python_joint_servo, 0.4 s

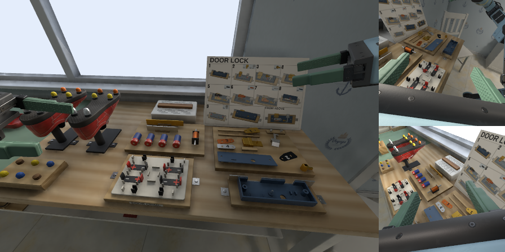R joints 40 96 22 116 -58 45 -21, 517 -337 300, 69 60 -39, 68 -72 10, 82. L joints 86 39 -12 107 -63 83 -31, 495 168 250, 1 -96 -26, -100 -1 1, 110. Torso joints 262. Base. Camera 242 -19 398, 79 -18 -59, -22 -98 0
right.servo_j([0.694, 1.674, 0.388, 2.028, -1.019, 0.780, -0.359])
right.gripper.move(0.082)
left.servo_j([1.503, 0.677, -0.211, 1.863, -1.098, 1.447, -0.545])
left.gripper.move(0.110)
torso.move(0.262)
base.move(0.000, 0.000, 0.000)

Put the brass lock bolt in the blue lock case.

right.servo_j([0.228, 2.051, 0.548, 1.795, -0.706, 0.742, -0.708])
right.gripper.move(0.064)
